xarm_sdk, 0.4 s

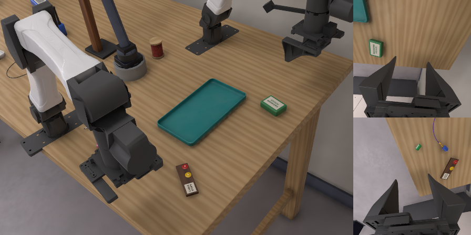R 398 -296 914, -5 2 -100, 1 100 2, 75. L 396 296 906, 0 0 -100, -4 100 0, 75. Camera 902 -471 1533, -60 41 -69, 64 76 -10
right.set_servo_cartesian([397.6, -295.6, 914.1, 179.1, -2.6, 179.4])
right.set_gripper_position(850)
left.set_servo_cartesian([395.9, 295.8, 905.7, 180.0, 0.1, -177.7])
left.set_gripper_position(850)

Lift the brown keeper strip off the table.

right.set_servo_cartesian([400.0, -287.8, 911.5, 179.2, -2.4, 177.7])
right.set_gripper_position(568)
